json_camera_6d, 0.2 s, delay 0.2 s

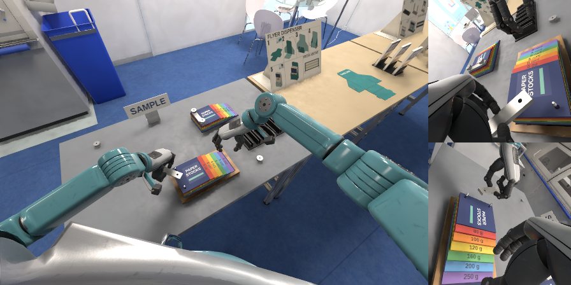R 51 21 638, 0 61 79, -100 -7 5, 39, tips 15 20 124, 21 74 126, 4 74 125. L -163 102 609, -1 61 79, -37 73 -57, 9, tips 17 -31 106, 18 -63 108, 6 -45 63. Base. Camera 636, 0 -61 -79
{"right": {"position": [0.051, 0.021, 0.638], "rotation": [-0.088, 0.789, -0.609, -0.996, -0.071, 0.053], "gripper": 0.039, "thumb": [0.015, 0.020, 0.124], "index": [0.021, 0.074, 0.126], "middle": [0.004, 0.074, 0.125]}, "left": {"position": [-0.163, 0.102, 0.609], "rotation": [0.928, 0.301, -0.218, -0.372, 0.734, -0.568], "gripper": 0.009, "thumb": [0.017, -0.031, 0.106], "index": [0.018, -0.063, 0.108], "middle": [0.006, -0.045, 0.063]}, "base": [0.000, 0.000, 0.000]}

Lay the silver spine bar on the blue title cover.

{"right": {"position": [0.051, 0.021, 0.639], "rotation": [-0.088, 0.788, -0.609, -0.996, -0.071, 0.053], "gripper": 0.040, "thumb": [0.015, 0.020, 0.124], "index": [0.021, 0.074, 0.126], "middle": [0.004, 0.075, 0.126]}, "left": {"position": [-0.124, 0.110, 0.609], "rotation": [0.540, 0.666, -0.514, -0.842, 0.431, -0.326], "gripper": 0.000, "thumb": [0.018, -0.036, 0.104], "index": [0.019, -0.058, 0.105], "middle": [0.006, -0.045, 0.063]}, "base": [0.000, 0.000, 0.000]}
